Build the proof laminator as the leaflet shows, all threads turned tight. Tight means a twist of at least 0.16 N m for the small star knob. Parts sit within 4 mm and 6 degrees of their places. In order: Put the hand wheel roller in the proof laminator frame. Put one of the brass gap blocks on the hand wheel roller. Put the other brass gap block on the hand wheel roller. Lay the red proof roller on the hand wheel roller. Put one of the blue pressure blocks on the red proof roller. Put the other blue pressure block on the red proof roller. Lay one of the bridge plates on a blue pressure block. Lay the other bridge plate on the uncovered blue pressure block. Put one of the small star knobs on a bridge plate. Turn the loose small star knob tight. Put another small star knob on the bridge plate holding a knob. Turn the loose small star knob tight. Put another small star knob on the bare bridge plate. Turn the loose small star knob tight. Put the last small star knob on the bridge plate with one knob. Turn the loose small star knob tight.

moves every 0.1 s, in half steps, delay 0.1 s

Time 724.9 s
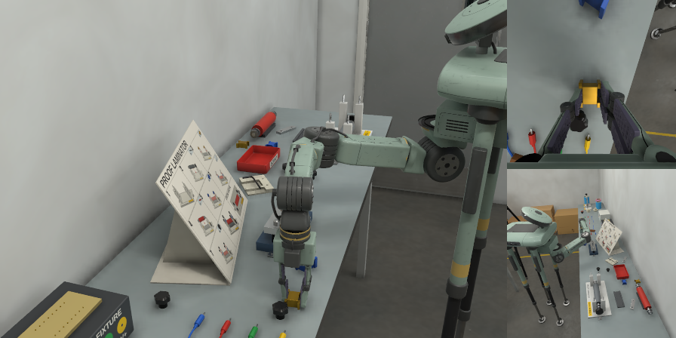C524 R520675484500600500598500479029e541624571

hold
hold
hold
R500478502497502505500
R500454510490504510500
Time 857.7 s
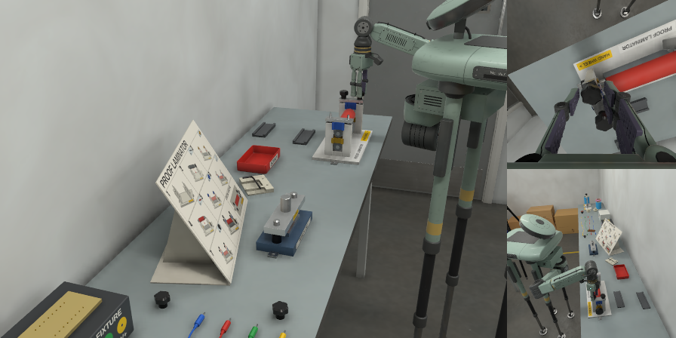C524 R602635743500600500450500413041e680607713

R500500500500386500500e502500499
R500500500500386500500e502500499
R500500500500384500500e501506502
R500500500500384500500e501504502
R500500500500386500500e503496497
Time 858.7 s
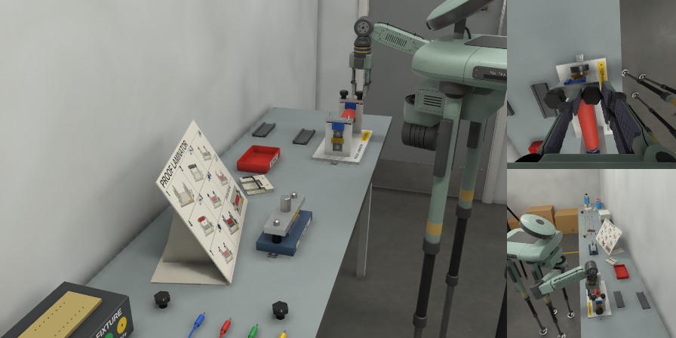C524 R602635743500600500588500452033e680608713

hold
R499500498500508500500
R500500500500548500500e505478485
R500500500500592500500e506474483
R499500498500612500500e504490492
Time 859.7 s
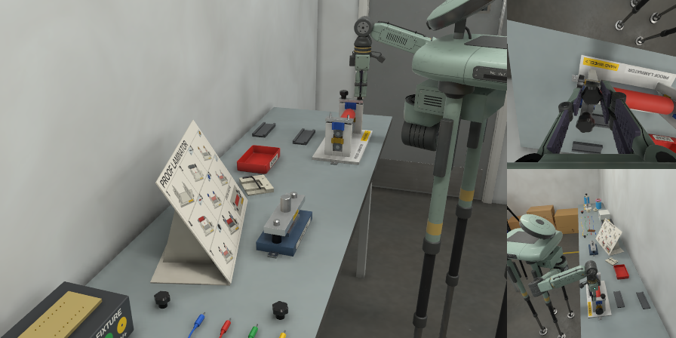C524 R602635743500600500464500407032e680605711

R499500498500616500500e500498500
R499500498500614500500e500500500
R497500499500614500500e499502503
R498500501500614500500e500500500
R498500501500614500500e500500500
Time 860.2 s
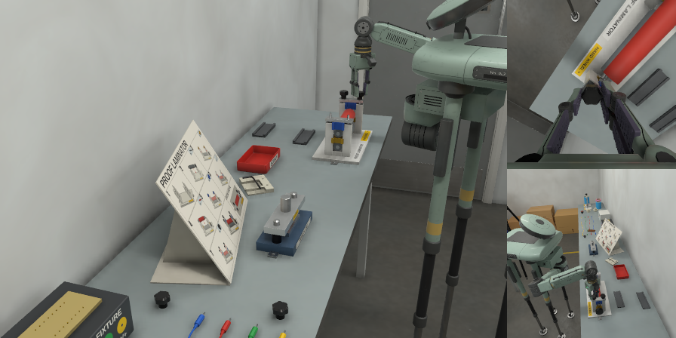C524 R602635743500600500401500487032e681605711

R498500501500618500500e499504503
R498500501500616500500e498500501
R498500501500610500500e499498498
R498500501500596500500e499502503
R500500500500582500500e499500503
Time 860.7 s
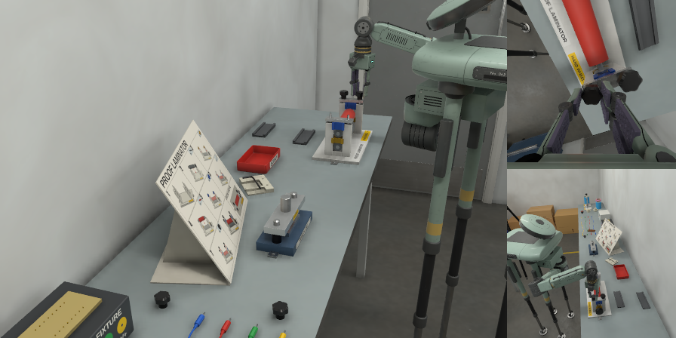C524 R602635743500600500439500579032e681605711

R500500500500570500500e499496498
R500500500500564500500e498500501
R500500500500540500500
hold
hold
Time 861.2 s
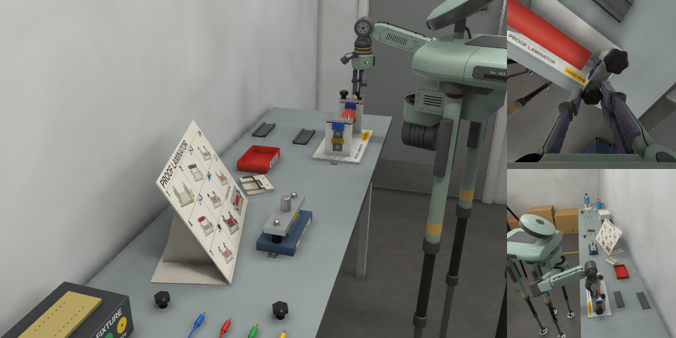C524 R602635743500600500478500598032e681605711

R500500500500522500500e499504503
R500500500500538500500
R500500500500528500500
hold
hold
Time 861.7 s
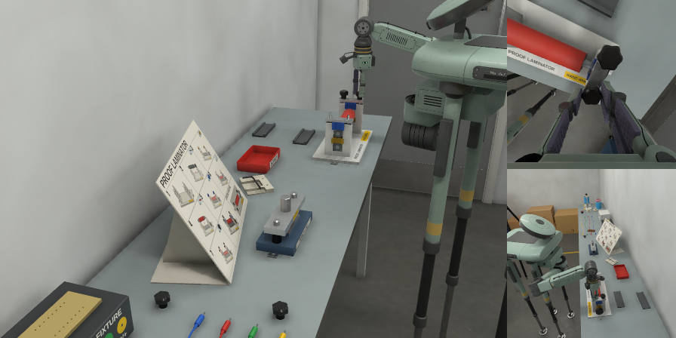C524 R602635743500600500495500600032e681604711

R500500500500502500511
hold
hold
hold
R500498500
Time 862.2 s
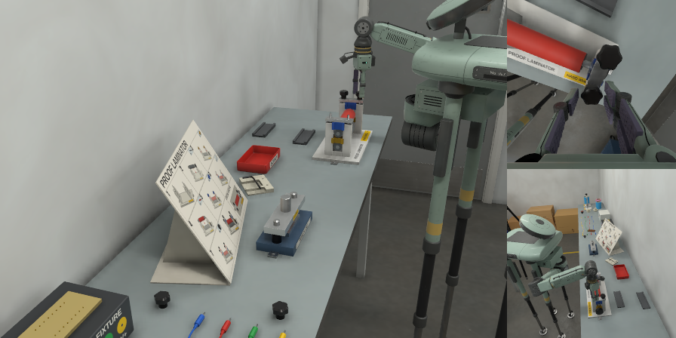C524 R602635743500600500496500600043e681604711

R500484500e495500504
R500470500505498502500e496504506
R501468497522494507500e514506493
R503472490536486510500e536506476
R508476476541476508500
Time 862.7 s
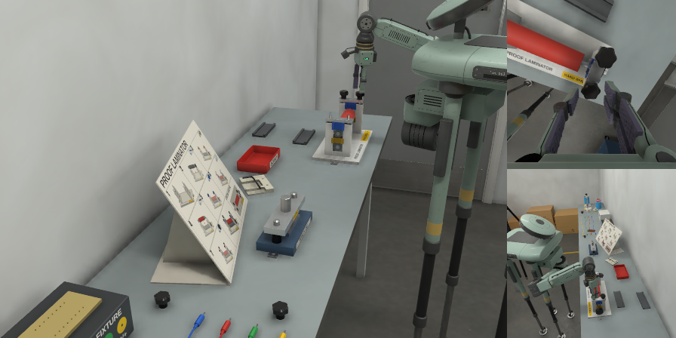C524 R602629742495599515491485598043e684605709

R512482464539468503500
R515492454530458495500e546506462
R516500450520452491500e539506467
R517502447514452486500e533496462
R517504447510452481500e529496468
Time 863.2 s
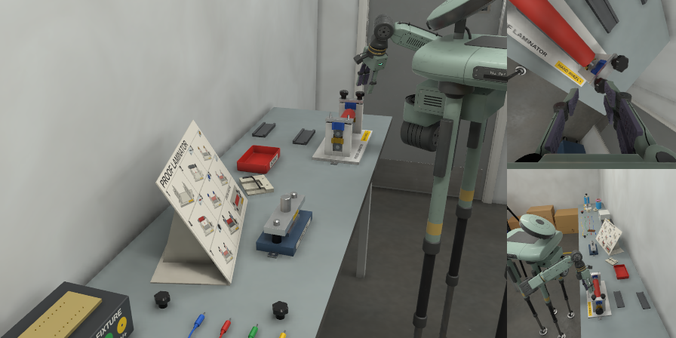C524 R606627730488592537454462580043e696607699

R518506444508452480500e521508482
R518506444506456483500e516516490
R516504451506466487500e521506477
R512502464505478492500e522490466
R507500478502490495500e513488476
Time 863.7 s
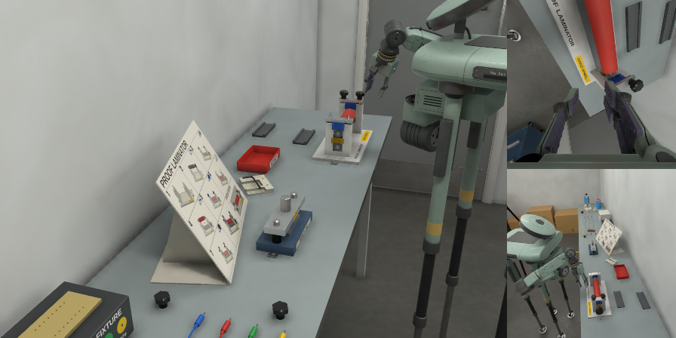C524 R610628717487591540425465556043e700608694

Re505494490
hold
hold
hold
B499502500
B498506500
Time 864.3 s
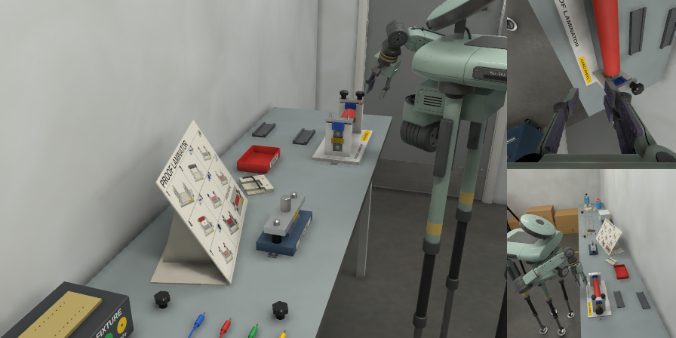C524 R611628715487591540423465554043e702607691

B496510500
B495515500
B493519500
B492522500
B491526501
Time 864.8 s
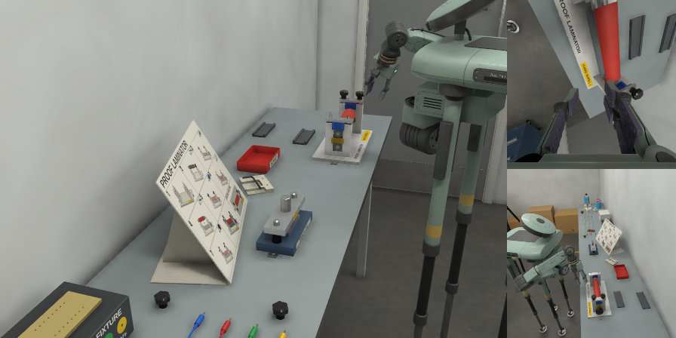C524 R608628708487591540423465554043e699607682

B490529501
B488532500
B487534500
B487537500
B486539501
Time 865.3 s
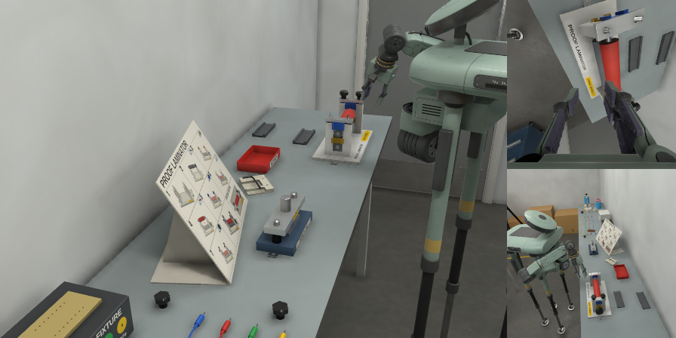C524 R602628691487591540423465554043e692607664

B485541501
B484543501
B485543500
B484544500
B484544500
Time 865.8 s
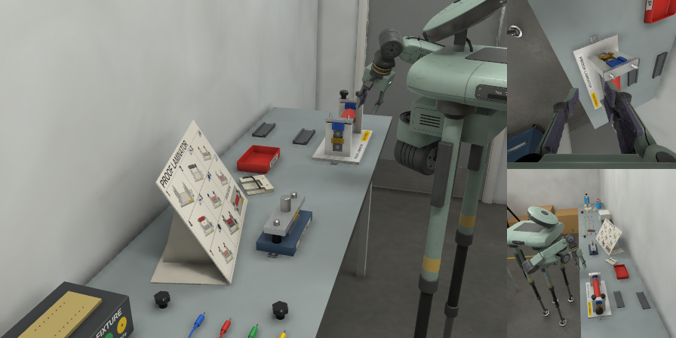C524 R593628668487591540423465554043e684607641

B484544501
B485543501
B485541501
B485541500
B486539500
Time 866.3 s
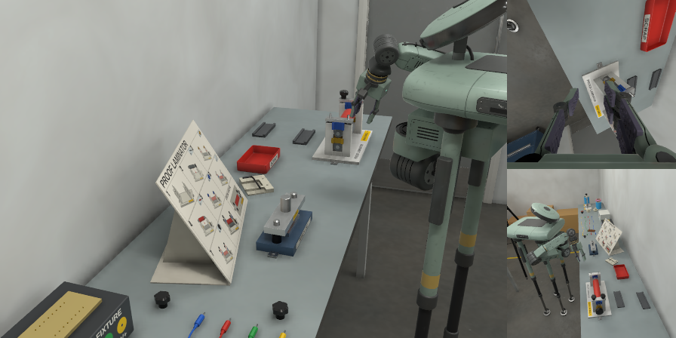C524 R584628644487591540423465554043e675607618

B487536500
B488534501
B489530501
B490527500
B492524500
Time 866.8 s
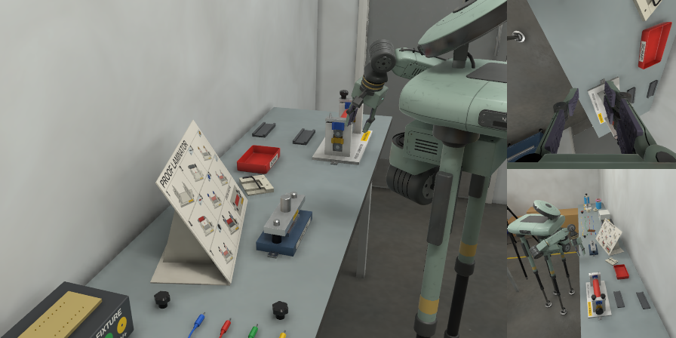C524 R577628625487591540423465553043e669607600

B493520500
B494516500
B495512500
B497508500
hold
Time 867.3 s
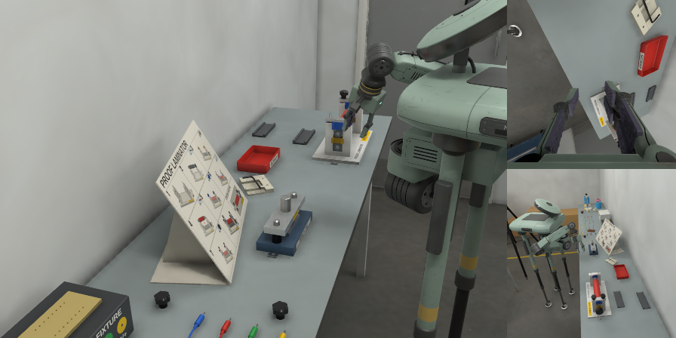C524 R574628616487591540423465553043e666607592

hold
hold
hold
hold
E496504
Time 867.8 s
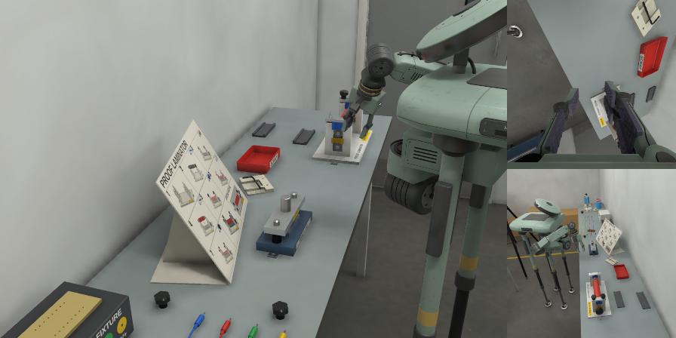C524 R574628616487591540423465553043e666607592

E479521
E455544
E441558
E448551
hold
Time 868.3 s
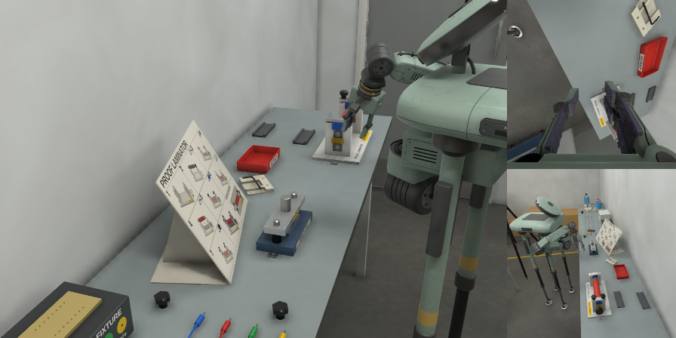C524 R574628616487591540423465553043e666607592

hold
hold
hold
hold
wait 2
R480496492499496498505
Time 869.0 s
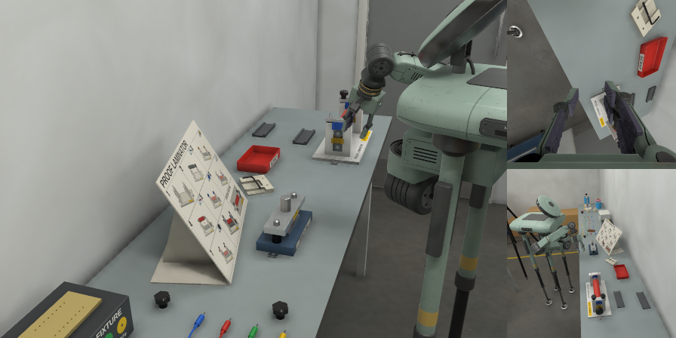C524 R574628616487591540423465553043e666607592

R458492481499492498500e464480532
R432500461499486498500e442482557
R413510443497478502500e423488572
R404516427496472505500e414494576
R408518418495468506500e417496566
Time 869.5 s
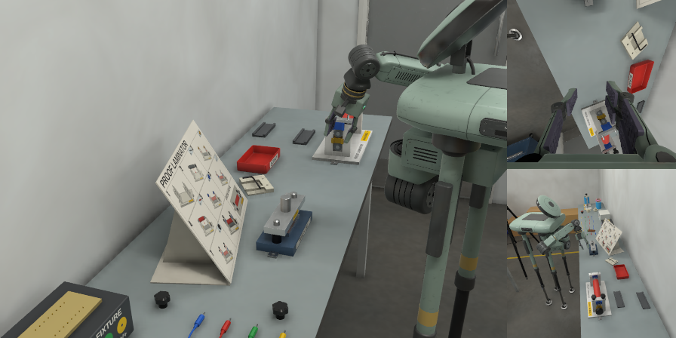C524 R555629604480591536415466541048e649602607

R413518412493464507500
R415518408494460509500
R423518405496458508500e413494540
R428518399495456506500e395508548
R434518393495454506500e379514546
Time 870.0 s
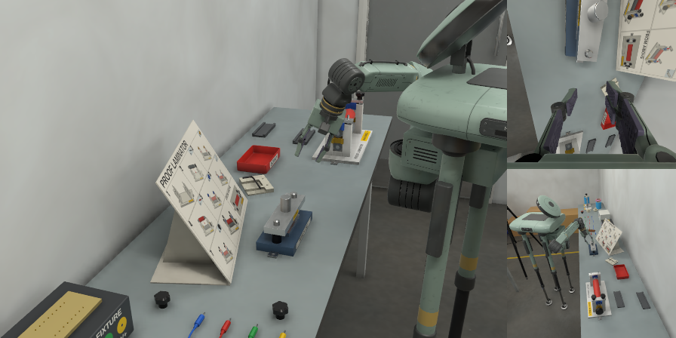C524 R533634578465591521408462509048e624599619

R439518394496454505500e371516538
R445518387498452504500e353522530
R450520384498452501500e354516513
R456520382499452503500e351516495
R460518382501452502500e352518482
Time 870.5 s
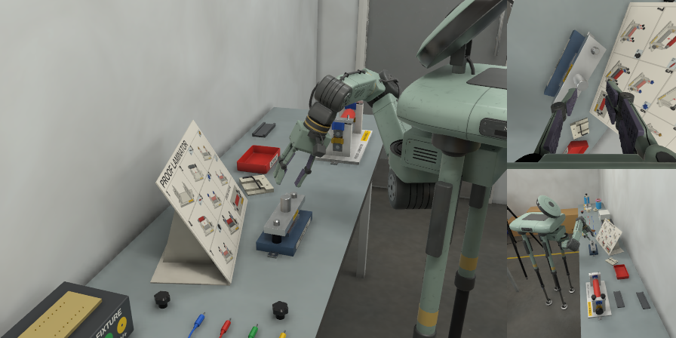C524 R519639547458591503413460470048e585603624

R466520383503454501500e349524470
R469524381502454499500e356520453
R475524382503456498500e364522440
R480526378504456495500e374514426
R482528381504460492500e388512417
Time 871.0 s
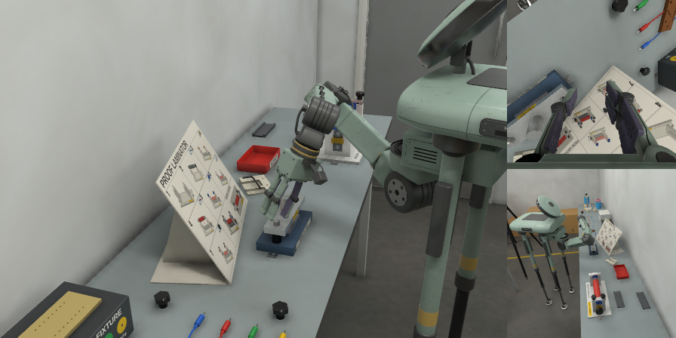C524 R511645515462592489432465435048e547607609

R486530384508462490500e387522403
R490536383510464483500e396520390
R494540385511468478500
R501546392515472473500
R508552402519476468500
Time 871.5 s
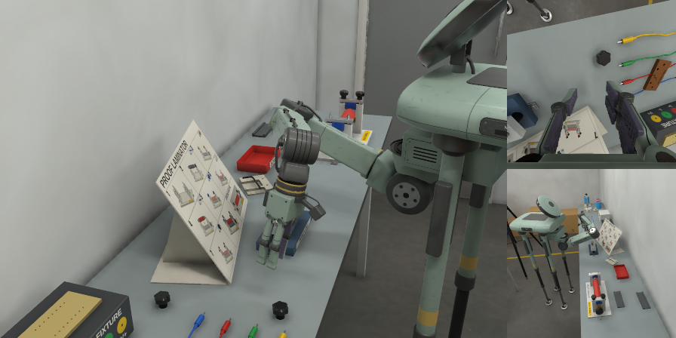C524 R509656483484598491452484414048e521610578

R510550430518484473500
R509542460514490481500
R506524484505496489500
hold
hold
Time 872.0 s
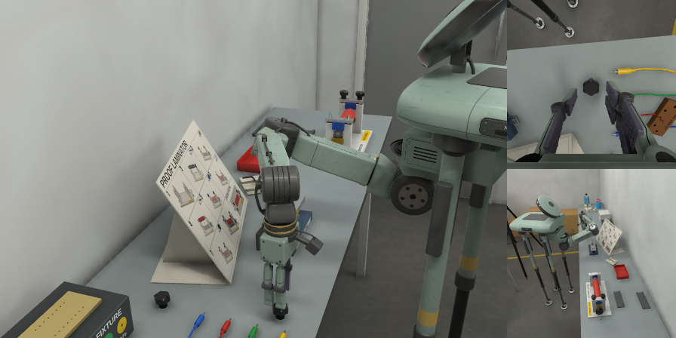C524 R511664472500600500458500409048e514614562

hold
R498516501
R497534502
R497542502
R498536501
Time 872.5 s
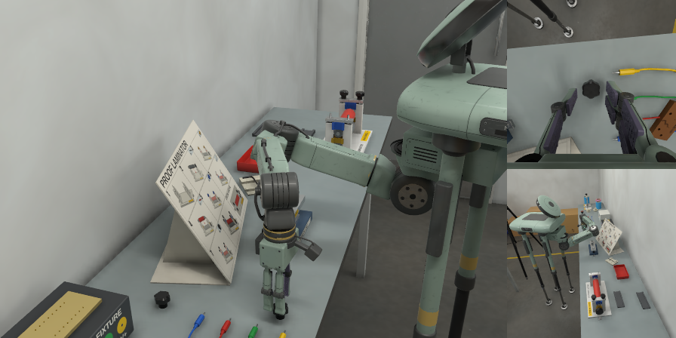C524 R511670473500600500458500409048e513618563

R500520500
hold
hold
R500500500500500500476
hold
hold
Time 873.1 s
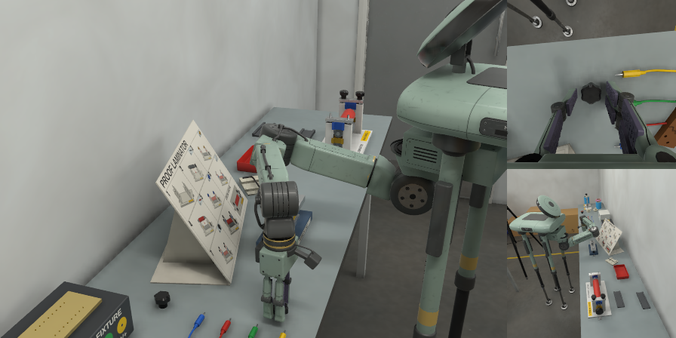C524 R511673473500600500458500409045e513619563

hold
hold
hold
hold
hold
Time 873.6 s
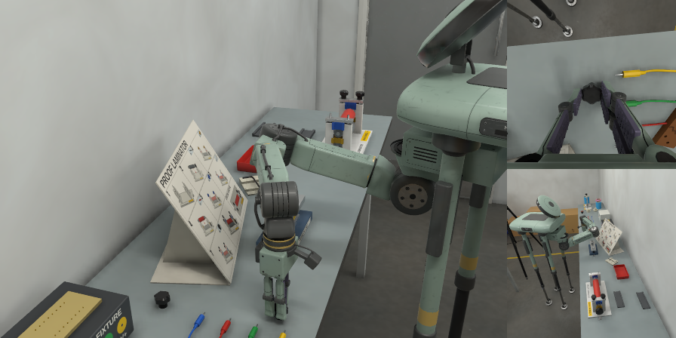C524 R511673473500600500458500409032e513619563

hold
hold
R499476503498498504500e507482507
R500450510492494510500e515470521
R504428534488488518500
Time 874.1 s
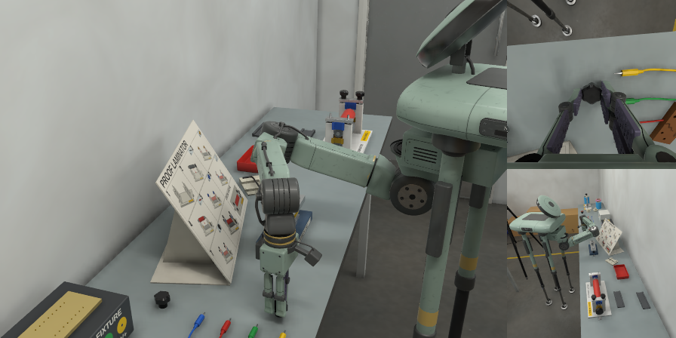C524 R511667474496600497460496408032e514616565

R506418559485482525500
R507420585488476528500
R510432600495474528500
R511446609504472527500
R512456613509470523500
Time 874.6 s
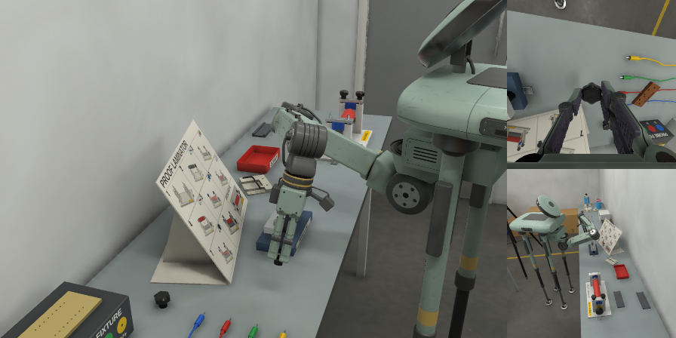C524 R513648496473595486484481403032e528613593

R514462619515468521500e573520596
R515468621521468520500e595498593
R518470621526466516500e617480590
R519472623531466513500e630476581
R520478622534466508500e628484567
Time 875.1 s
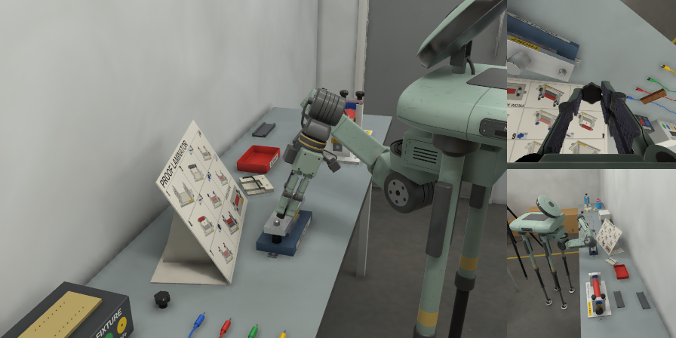C524 R518639529460591493517500402032e556613618

R521480623537464504500e629492554
R526480623537462501500e642488541
R528482622539462497500e644488530
R530482622540462495500e642486512
R533484623539462490500e638492503
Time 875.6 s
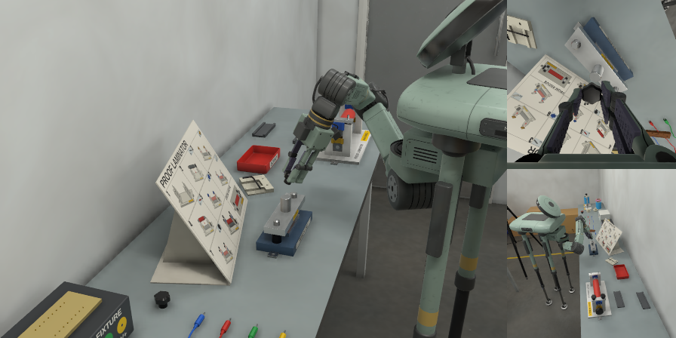C524 R525634563459591510550532420032e594611628

R538486619539462486500e633488489
R540486618536462482500e625490480
R544486620535462481500e615494473
R545486619533462477500e602496469
R549488617531462474500e593492463
